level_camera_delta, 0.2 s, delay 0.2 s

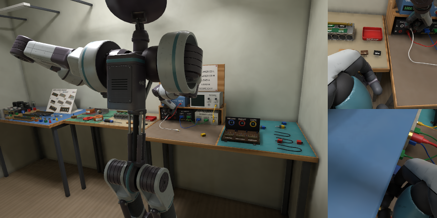R 21 477 1677, -15 92 37, 90 28 -34, 0, tips 24 44 133, 27 69 136, 9 55 79. L -323 340 1392, 46 80 -39, -23 -32 -92, 9, tips 24 -37 133, 26 -79 135, 9 -54 93. Base. Camera 1383, -1 24 97, 100 6 0

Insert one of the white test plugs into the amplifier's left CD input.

R504502507500500500500t506527483i506473479m500500500 L501501502500500500499t500500500i500500500m500500500 B500500500
